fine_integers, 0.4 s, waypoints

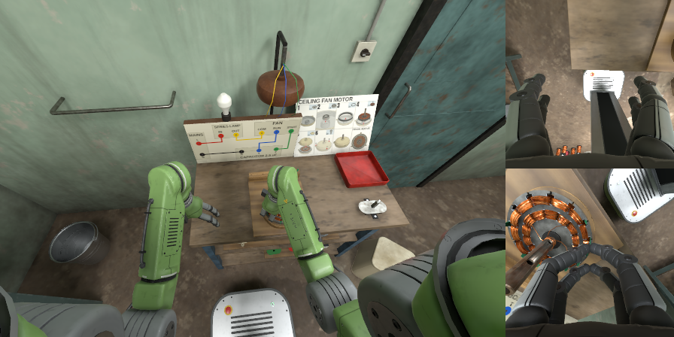R 420 -112 106, 5 6 -100, -78 63 0, 0, tips 18 -7 147, 18 7 147, -18 6 147, -18 -7 147. L 381 159 187, 0 0 -100, 0 -100 0, 126, tips 18 74 147, 18 -74 147, -18 -74 147, -18 74 147. Base. Camera 106 -8 829, 59 -6 -80, -11 -99 0
42022,-11197,10566,-13262,27649,497,0,1802,-652,14701,1842,655,14703,-1842,639,14731,-1842,-667,14728,38085,15945,18723,-31412,-4,44,12610,1842,7399,14658,1842,-7407,14654,-1842,-7407,14654,-1842,7407,14654,0,0,0

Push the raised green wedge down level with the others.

41840,-11059,10105,-13266,27647,500,0,1801,-333,14488,1842,57,14464,-1842,5,14482,-1842,20,14472,38060,15946,18736,-31414,-3,45,12610,1842,7400,14657,1842,-7407,14654,-1842,-7407,14654,-1842,7408,14653,-4,4,0
